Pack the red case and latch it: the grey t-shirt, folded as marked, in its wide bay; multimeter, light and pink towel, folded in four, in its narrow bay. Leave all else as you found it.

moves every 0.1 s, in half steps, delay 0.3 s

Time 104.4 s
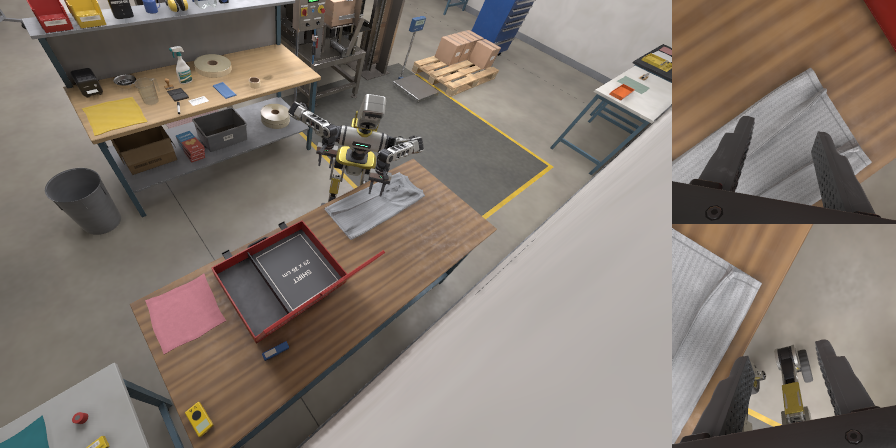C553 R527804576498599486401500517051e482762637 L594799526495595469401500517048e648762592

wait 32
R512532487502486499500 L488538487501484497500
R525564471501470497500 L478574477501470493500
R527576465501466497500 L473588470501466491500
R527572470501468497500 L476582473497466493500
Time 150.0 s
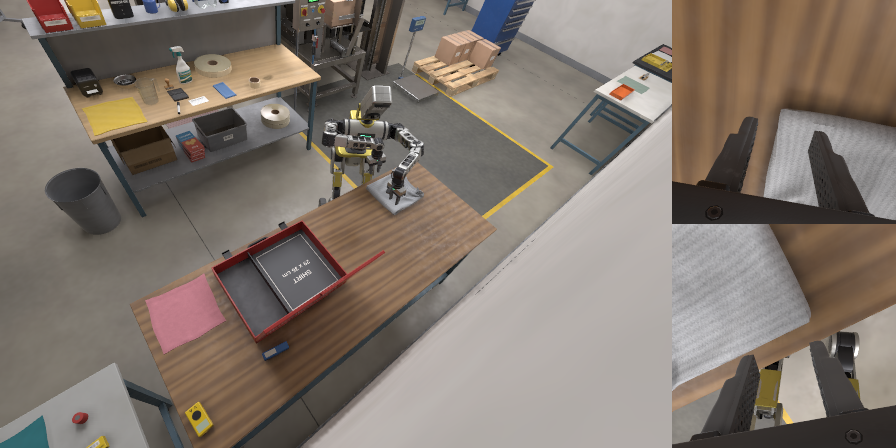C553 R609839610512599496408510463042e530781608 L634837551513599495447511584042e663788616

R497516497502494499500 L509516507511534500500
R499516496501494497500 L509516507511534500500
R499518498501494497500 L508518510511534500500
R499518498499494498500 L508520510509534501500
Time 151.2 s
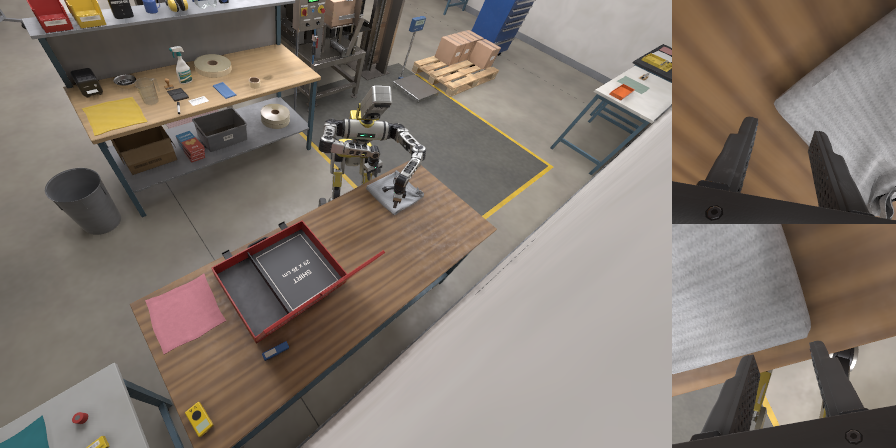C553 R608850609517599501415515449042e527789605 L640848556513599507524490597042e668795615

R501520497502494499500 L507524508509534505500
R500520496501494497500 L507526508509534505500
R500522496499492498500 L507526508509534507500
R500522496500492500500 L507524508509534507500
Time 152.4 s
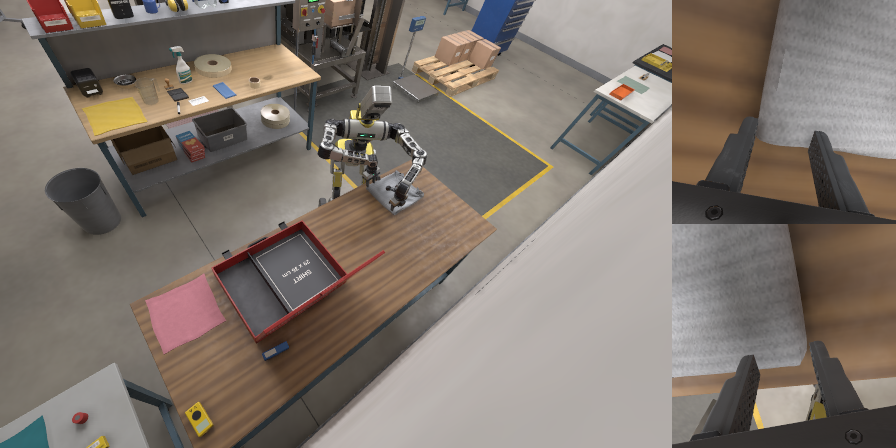C553 R608862606518598505423518439042e527798603 L645862560510598516578483561042e673803615

R501524502 L502532499
R503522501 L502538499
R503516501 L501536497
R501516502 L501532497
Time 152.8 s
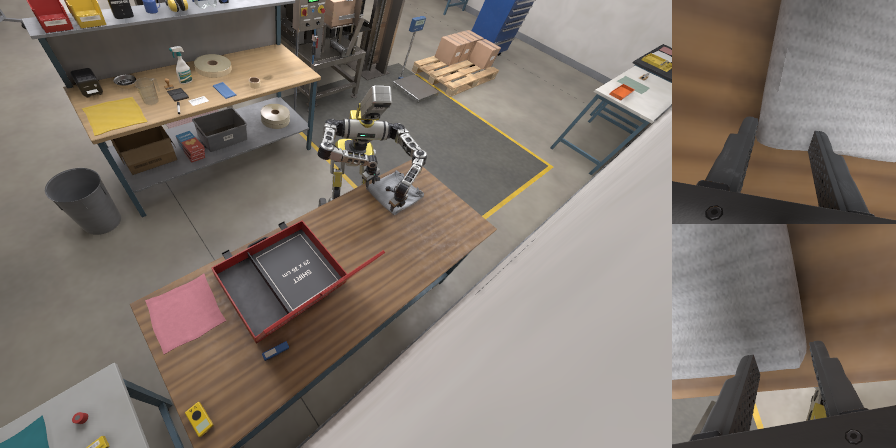C553 R608865606518598506423518439042e527798603 L645865560509598516578483561042e673804615

R501518502 L502528499
R500512500 L500518500
R500506500 L500510500
R500504500 L500504500
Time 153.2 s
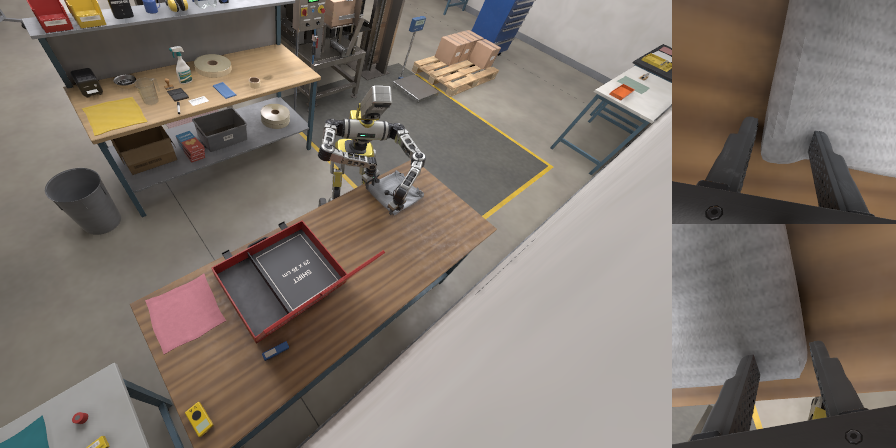C553 R609869607518598506423518439042e528801602 L645873560509598516578483561042e672808615

hold
R502502499 L500502500
R500502500 L500504500
R500504500
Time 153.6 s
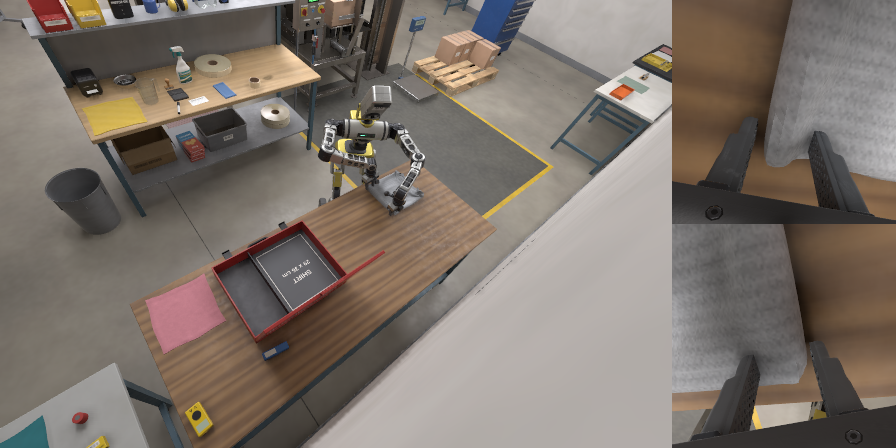C553 R609870607518598505423517439042e528802602 L645874560509598516578483561042e672809615

L500504500
R500504500
R500506500 L500504500
hold
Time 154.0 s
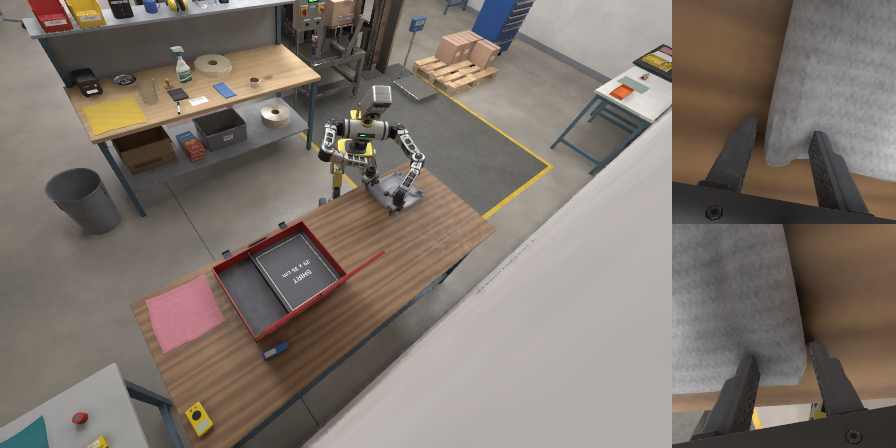C553 R609871607518598505423517439042e528802602 L645874560509598516578483561042e672809615

hold
L500504500
hold
hold
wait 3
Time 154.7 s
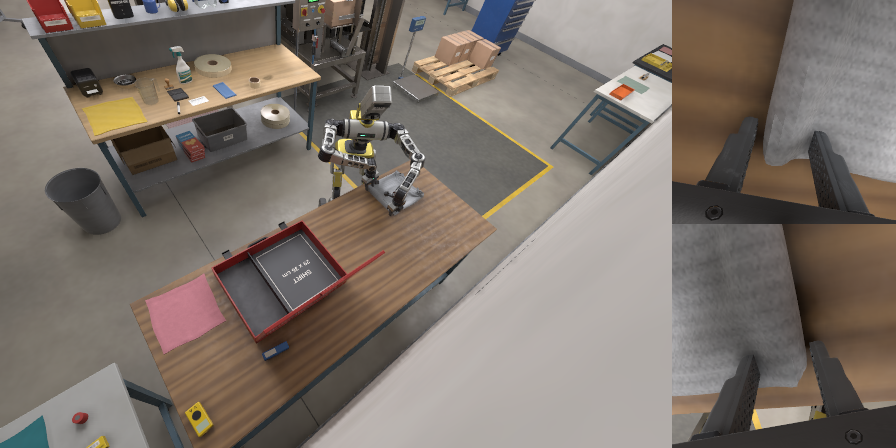C553 R609872607518598505423517439042e529803602 L645875560510598516578483561042e672810615

R499504498
R502510499
R502512499
R502508499
R500506500
R500504500
R500504500
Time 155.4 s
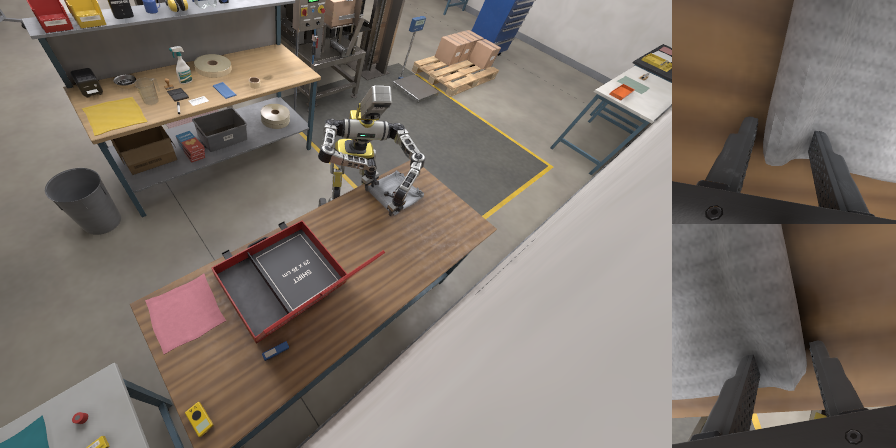C553 R609873607518598505423518439042e529803602 L645875560510598516578483561042e672810615

hold
R500504500
hold
hold
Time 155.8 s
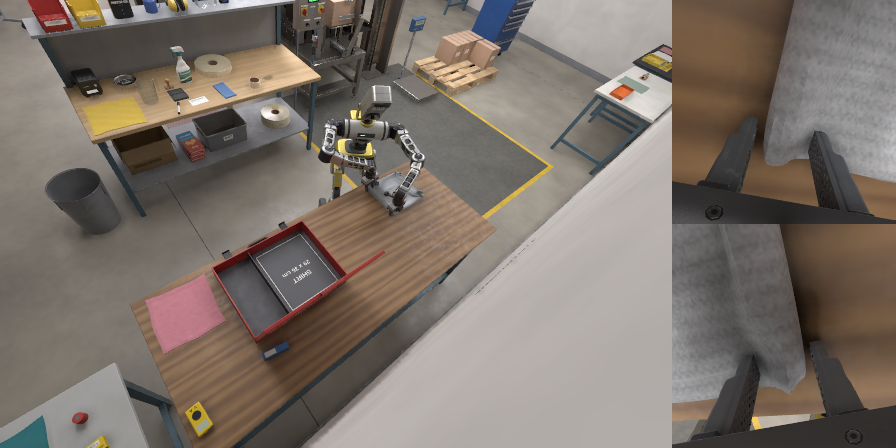C553 R609874607518598505423518439042e529804602 L645875560510598516578483561042e672810615

R500502500
R500502500498500501500
hold
hold
hold
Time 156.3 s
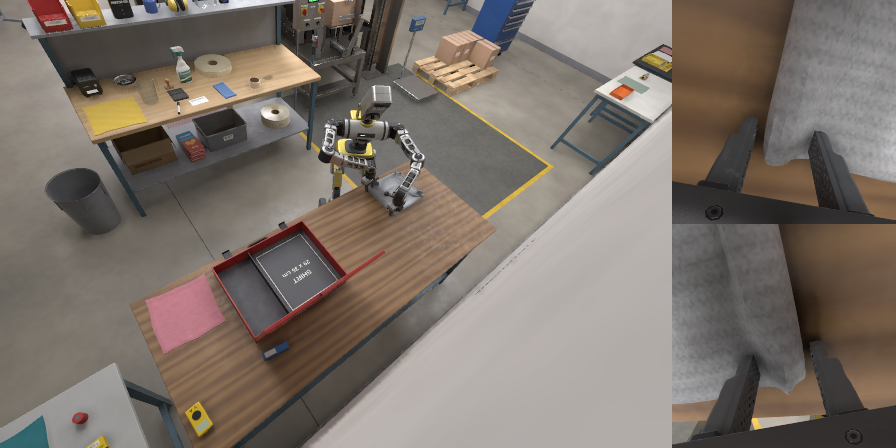C553 R609874607518598505423518439042e529804602 L645875560510598516578483561042e672810615

R502502499500500500493 L500504500501498502493
hold
L500504500500500500500
L500504500500500500497
R499504498 L500504500500500500490
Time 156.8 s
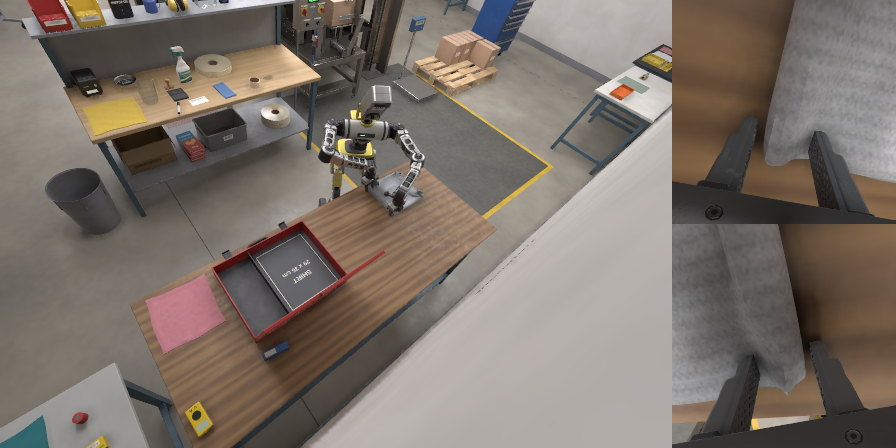C553 R609875607518598505423517439036e529804602 L645875560509598516577483561042e672810615

hold
L497506499499500503509
R499504498 L497504499
hold
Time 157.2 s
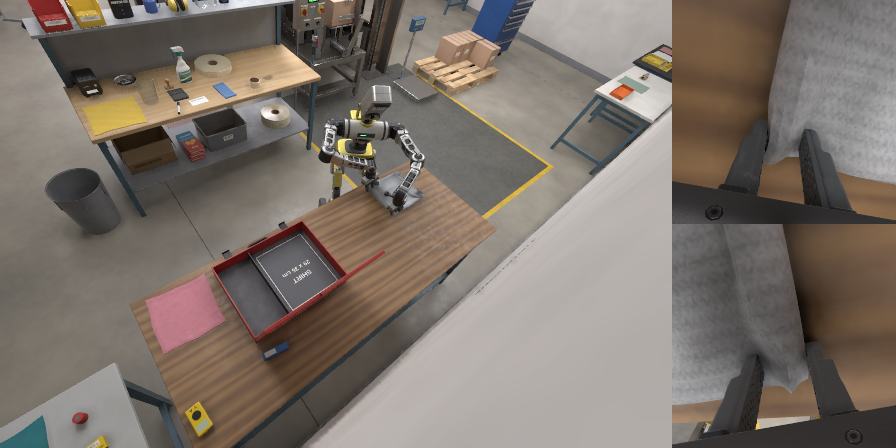C553 R609875607518598505423517439035e529804602 L645874560510598517577482561026e672810615

hold
R499506498
hold
R497504499500500500490 L500504500500500500490
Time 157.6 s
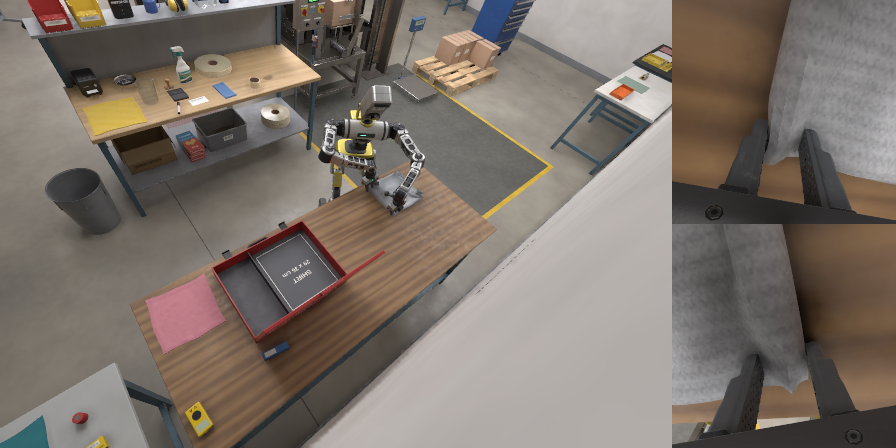C553 R609875607518598505423517439035e529804602 L645874560509598516577483561026e672810615

R497504499500500500490 L502504499500500500490
L500504500500500500503
R499506498501500502503
R500506500501500502494 L500504500500500500490
